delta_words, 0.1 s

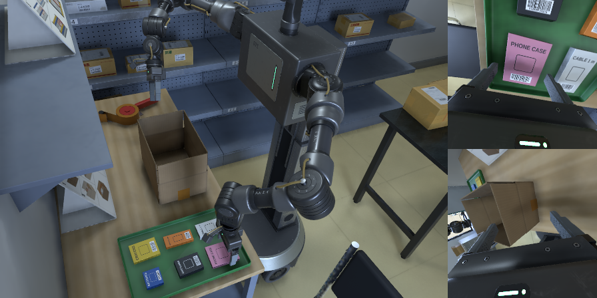R -229 883 1229, 6 81 -59, -33 57 75, 110. L 80 1084 656, 0 100 0, -37 0 93, 98. Base. Camera 1123, 4 68 73, 100 -6 0

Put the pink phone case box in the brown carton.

R right 0 L right 1 down 15 tipaway 0 B500500500
